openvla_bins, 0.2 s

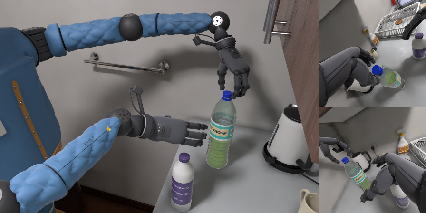R 75 56 744, 41 4 91, 88 25 -41, 96, tips 17 -13 121, 29 106 123, 6 107 124, -18 107 121. L 231 -55 824, 0 85 53, -52 -45 73, 47, tips 17 -15 124, 26 -78 125, 6 -78 124, -13 -41 66. Camera 717, 0 -85 -53

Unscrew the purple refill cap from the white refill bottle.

135 151 117 129 121 123 255 128 128 128 128 128 128 128 128 128 128 128 128 124 121 118 128 132 131 122 128 128 128 128 128 128 128 128 128 128 128 128
